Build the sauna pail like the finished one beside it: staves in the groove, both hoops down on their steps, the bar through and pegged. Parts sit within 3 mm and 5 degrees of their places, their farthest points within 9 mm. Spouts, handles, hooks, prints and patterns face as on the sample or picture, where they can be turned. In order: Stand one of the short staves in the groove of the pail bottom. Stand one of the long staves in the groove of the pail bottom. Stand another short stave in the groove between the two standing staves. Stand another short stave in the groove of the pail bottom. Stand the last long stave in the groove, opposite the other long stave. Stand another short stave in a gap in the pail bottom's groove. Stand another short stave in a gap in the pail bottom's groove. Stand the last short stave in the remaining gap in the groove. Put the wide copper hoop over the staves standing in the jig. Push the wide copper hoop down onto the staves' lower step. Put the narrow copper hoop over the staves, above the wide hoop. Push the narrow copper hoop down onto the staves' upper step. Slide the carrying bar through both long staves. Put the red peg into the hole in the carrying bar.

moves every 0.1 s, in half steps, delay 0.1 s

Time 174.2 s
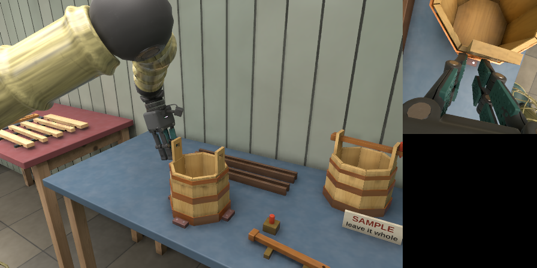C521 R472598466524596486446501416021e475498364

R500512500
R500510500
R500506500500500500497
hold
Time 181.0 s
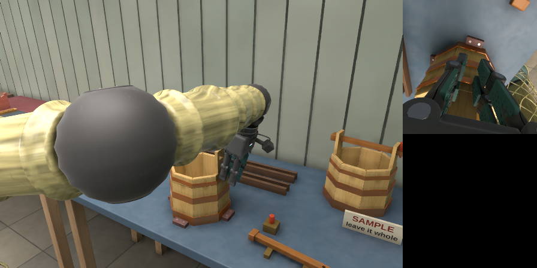C521 R518601434479597515446501416020e479527319

R497502500
R497496500
hold
hold
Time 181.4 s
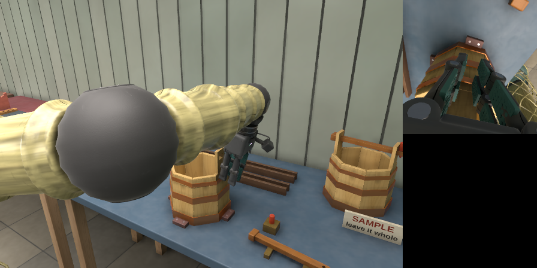C521 R518601434480597514446501416020e479526319

hold
R507484498
R511466496
R505442496
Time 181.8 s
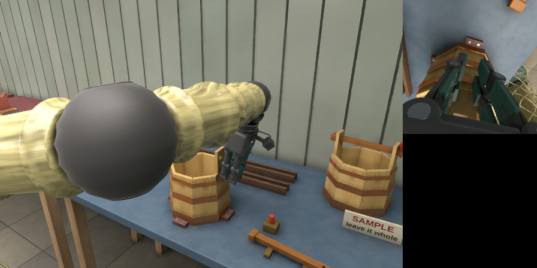C521 R519600434480597514446501416020e478526319

R500424500
R499406502e491474495
R496402502e493474502
R488420503497496498500
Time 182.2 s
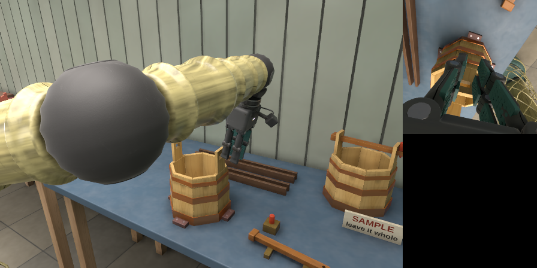C521 R519584434480597514445501416020e477521318

R478446506495490494500
R458476508493482489500
R439502510492474484500
R419520513490466477500
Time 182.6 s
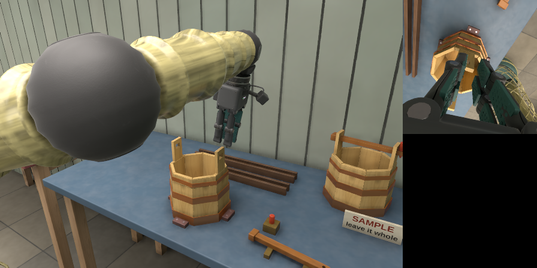C521 R513572435485599508454501411020e475515319

R404528516488460473500
R396530520491458470500
R393530520495456468500e498488509
R392530518496454466500
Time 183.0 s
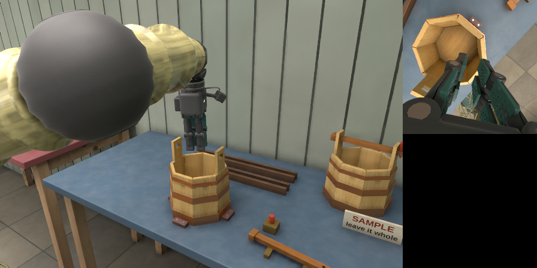C521 R492578438507600500483501401020e474510319

R395532517499456469500
R410532518500464474500
R428536515503470480500
R455548508503480487500
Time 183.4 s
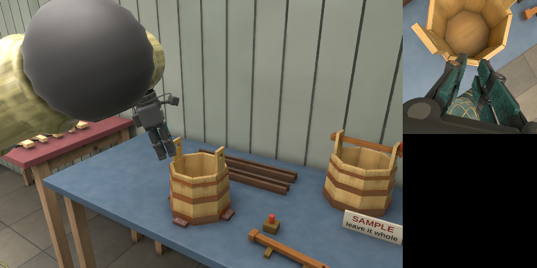C521 R470585442530595504514500401020e474507323

R478560503502490494500
R492554501e513526510
R497538500
R498518499
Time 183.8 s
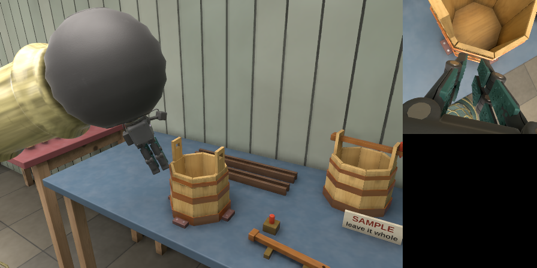C521 R466597443534594507521500402020e476510327

hold
R499500502
hold
hold
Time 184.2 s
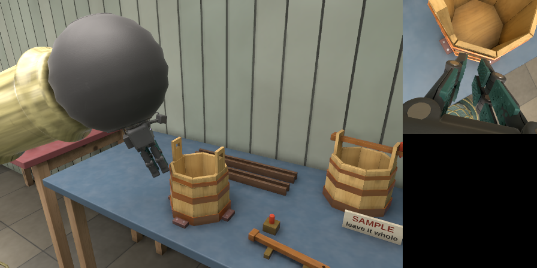C521 R466598443533594508521500402020e477511327

hold
R504504501
R510510500498500499500
R512508501
R509504502
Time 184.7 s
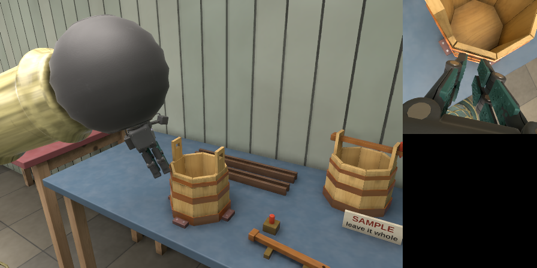C521 R467599443534594507521500402020e477511327

R508502503
R508502503
hold
hold
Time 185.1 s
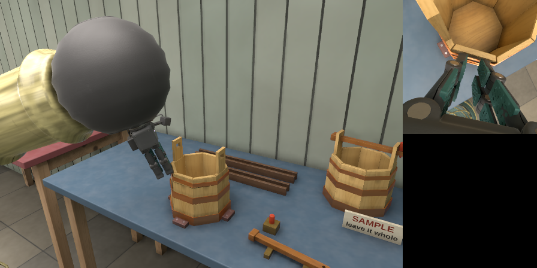C521 R468600444534594507521500402020e477512328

R506504502
R509506502
R510510503
R513512503
R513514503
R515516504
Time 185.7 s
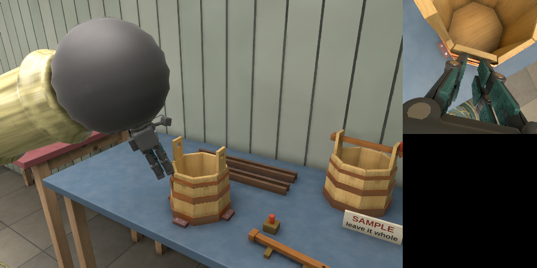C521 R469600444534594507521500402020e477512328

R515516504
R513516503
R510516500
hold
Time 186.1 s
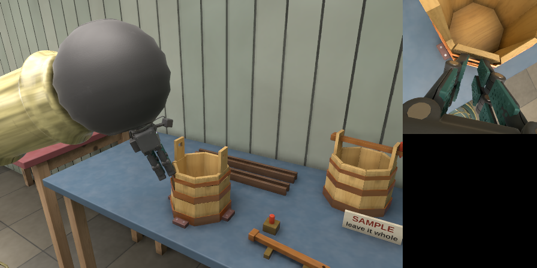C521 R470601444534594507521500402019e477513328

hold
R509518502
R509522502
R509524502
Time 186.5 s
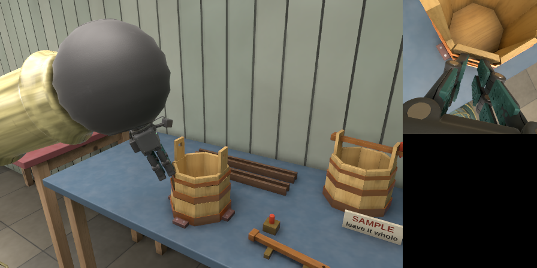C521 R470602444535593507521500402019e477513328

R507528501
R507532501499500504500
R507534501
hold
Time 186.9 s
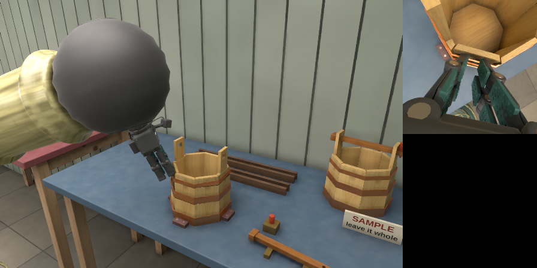C521 R470602444536593508521500402020e477512329

hold
hold
R507530501
R503526500
R500524500
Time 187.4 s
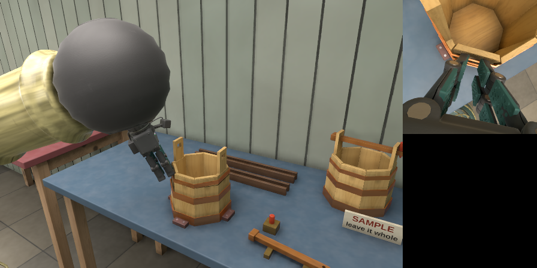C521 R469602444536593508521500402020e477512329

R498520499
R498514499
R498508499
R498502499
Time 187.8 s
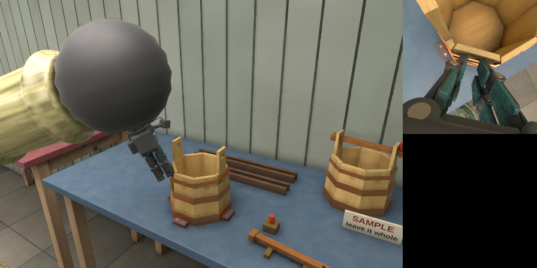C521 R469602444535593507521500402019e477512329

R496494499
R491488498
R488486499
R490490500
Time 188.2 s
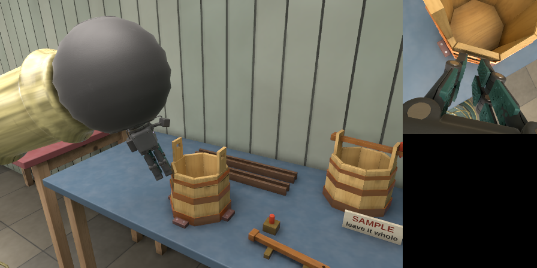C521 R467600443534594507521500402020e477512328

hold
hold
hold
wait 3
R497502500
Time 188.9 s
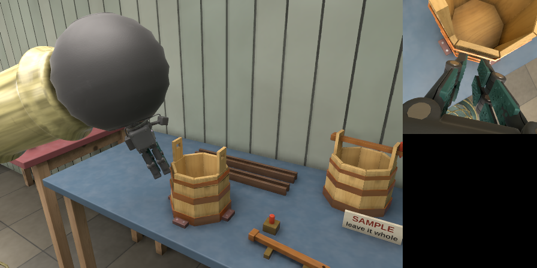C521 R467599443533594507521500402020e477511328

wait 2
R500500500
R500498500
R500484500
R500464500e493492492
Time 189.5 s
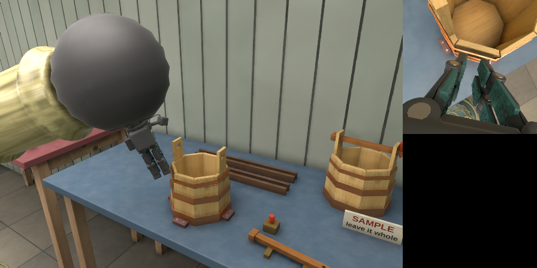C521 R466600443533594507521500402020e477511328

R502438501e489484484
R508420503500500503500
R519416508498500506500
R539424512497500510500
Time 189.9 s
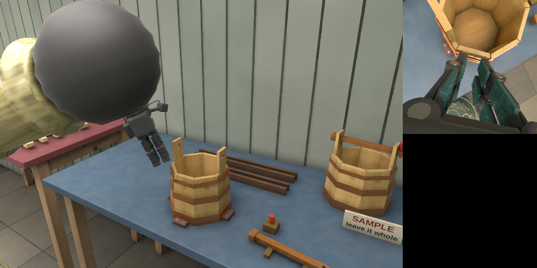C521 R467590443533594507521500402020e474507324

R562454518496500518500
R581486523494500523500
R594514525493500528500e521530529
R603532527493500528500e525538540
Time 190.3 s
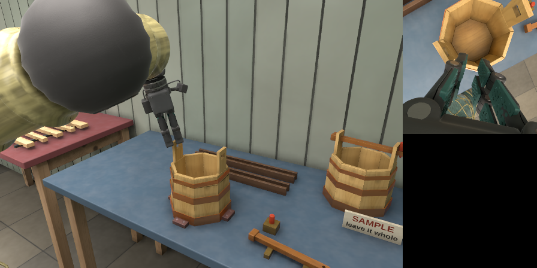C521 R480576447520598504521500402020e474505325

R606542527492498529500e526538551
R603542527493498528500
R603542527493500528500
R599542526495500526500
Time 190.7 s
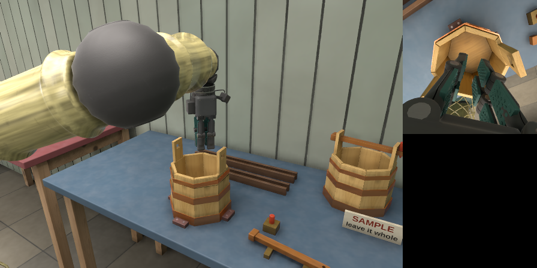C521 R500583452499600500522500403020e479513336

R584542522496500522500
R563540516495500516500
R534536509497500508500
R512532504499500502500
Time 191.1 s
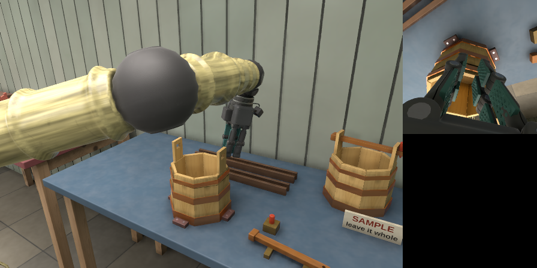C521 R522593457478597495522500403020e484521351

R502518501
hold
hold
hold
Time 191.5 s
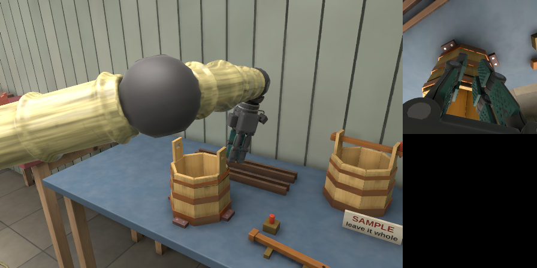C521 R523597457477597495522500403020e484524354

hold
R493500499
R487502500499500502500
R490502500
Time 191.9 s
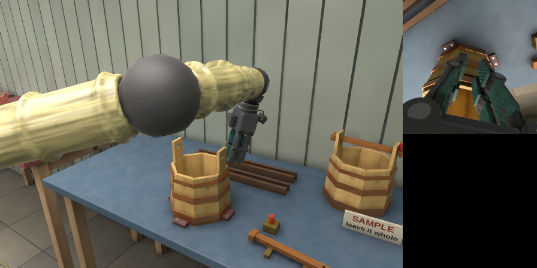C521 R523597457477597495522500403020e484523353

R494508501
R497536500
R497560500
hold
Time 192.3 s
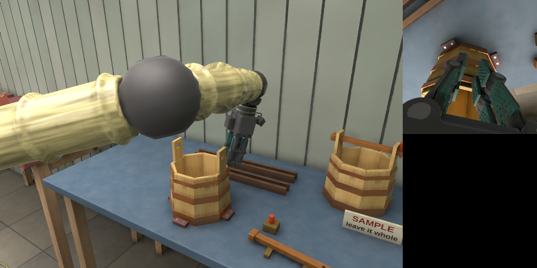C521 R522601457477597494522500403020e485525353

R497532498
R498530499
hold
hold
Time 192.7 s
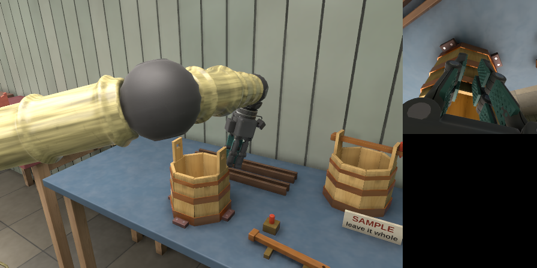C521 R522601457475597494522500403020e485525354

hold
R486530489e501512476
R476532482
hold
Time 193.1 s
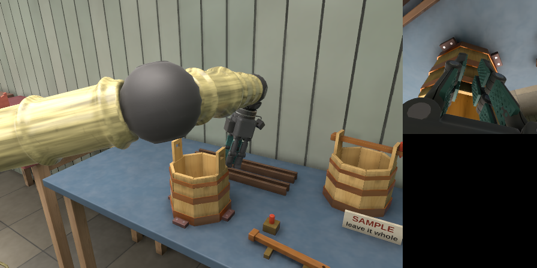C521 R521601457475597494523500403020e485526353

R489534494
hold
hold
R497532498
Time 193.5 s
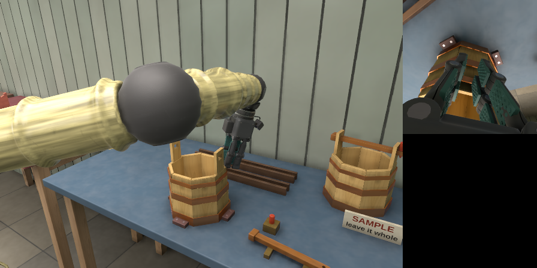C521 R520601456475597495522501402020e485526351

R500530500
R502526504
R502522504
R503516502
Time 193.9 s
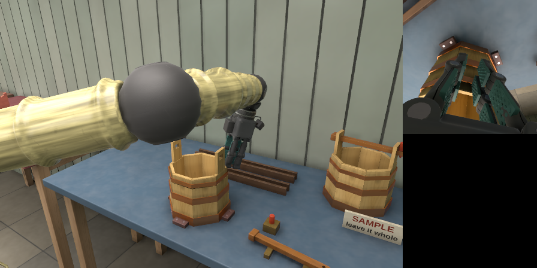C521 R520601457475597494522500403020e485526352

R502512501
R499510502
R499510502
hold
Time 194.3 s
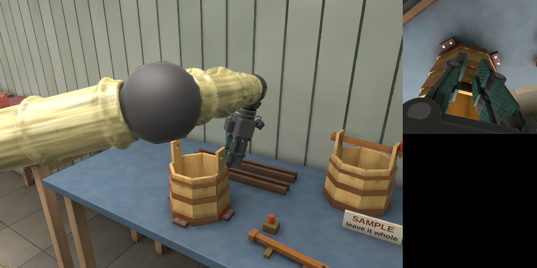C521 R521601457475597494523500403020e485526353

hold
R503502502
R508490503
R508472503
R503454502
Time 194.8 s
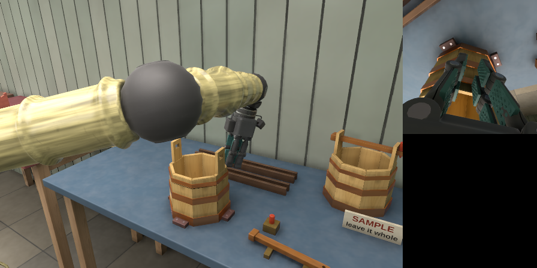C521 R522601457476597494523500403020e485525353

R494444501501498496500
R484446498501494496500
R464466495502488494500
R446488491504480488500
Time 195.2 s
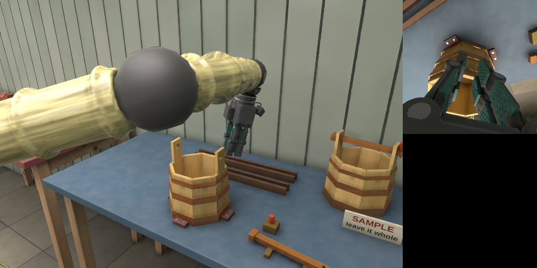C521 R521590457478597494525500403020e483520352

R424502487505472484500
R408506481508466481500e491496437
R403508468510462480500e487500422
R406510452513458480500e483502408
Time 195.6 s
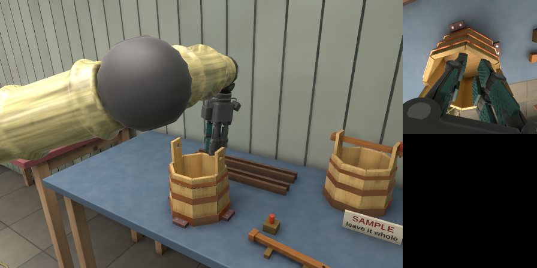C521 R508589455489599495540499408020e481517341

R418510433516458479500e478514389
R430510420518458484500e470526373
R445510414517462485500e464540371
R458508417514466488500
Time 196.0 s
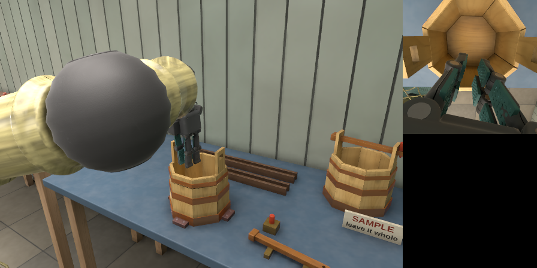C521 R488591443506600505567499425020e476520317

R469512433512472491500
R477518452509480495500
R487526472504490498500
R494528488502496501500
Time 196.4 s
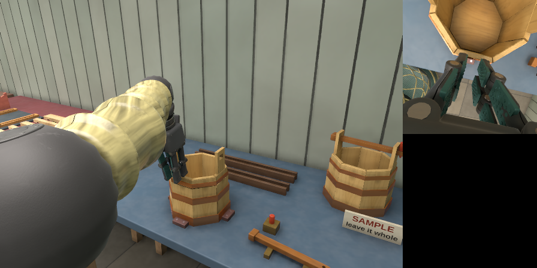C521 R479594425513597519583499445020e468529295

R498518499
R500506500500500500500
hold
hold
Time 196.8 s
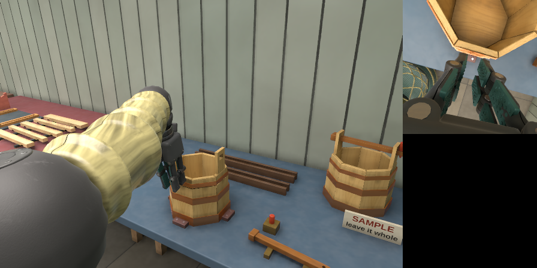C521 R479598424513597520584500446020e467532292

hold
hold
R499498502
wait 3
R504502505
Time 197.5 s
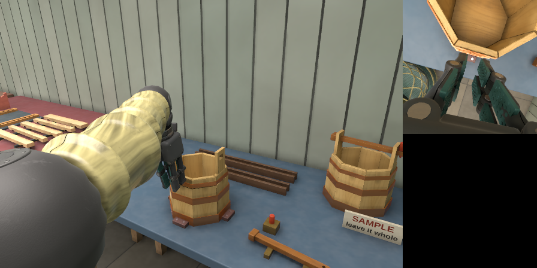C521 R479598424513597520584500446020e467531292

R508504509
hold
R500506503
R499528502
